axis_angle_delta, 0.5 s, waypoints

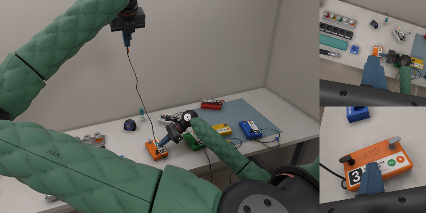R 797 231 43, 1 79 -61, 100 -1 0, 0. L 729 328 620, 46 7 -89, 8 -100 -3, 0. Camera -66 406 845, 82 -18 -54, -26 -96 -8

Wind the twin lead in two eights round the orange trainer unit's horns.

right position: 0.0 0.0 -0.9; rotation: -0.59 -0.08 0.80 0.2
left position: 9.6 0.0 -0.6; rotation: -0.03 -1.00 0.04 0.6; gripper: 0.0
